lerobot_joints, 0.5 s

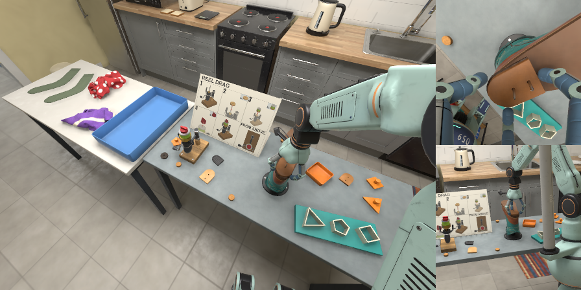R joints -10 20 111 -2 41 87, 430 74 949, 0 0 -100, 24 -97 0, 74, tips 0 -41 147, 47 27 146, -35 20 146. Torso joints 275. Base. Camera 45 229 1517, 59 15 -79, 25 -97 0
{"j1.pos": -9.6, "j2.pos": 19.6, "j3.pos": 111.4, "j4.pos": -1.9, "j5.pos": 41.3, "j6.pos": 86.9, "grip.pos": 52, "thumb_x.pos": 0.0, "thumb_y.pos": -41.3, "thumb_z.pos": 146.5, "index_x.pos": 46.8, "index_y.pos": 27.1, "index_z.pos": 146.2, "middle_x.pos": -34.9, "middle_y.pos": 19.5, "middle_z.pos": 146.2, "t1.pos": 274.6, "forward.pos": 0.0, "left.pos": 0.0, "turn_left.pos": 0.0}

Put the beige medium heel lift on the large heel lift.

{"j1.pos": -13.1, "j2.pos": 11.6, "j3.pos": 115.0, "j4.pos": -2.3, "j5.pos": 37.9, "j6.pos": 84.2, "grip.pos": 54, "thumb_x.pos": 0.0, "thumb_y.pos": -41.5, "thumb_z.pos": 146.6, "index_x.pos": 48.6, "index_y.pos": 27.7, "index_z.pos": 146.7, "middle_x.pos": -35.9, "middle_y.pos": 20.5, "middle_z.pos": 146.2, "t1.pos": 274.6, "forward.pos": 0.0, "left.pos": 0.0, "turn_left.pos": 0.0}
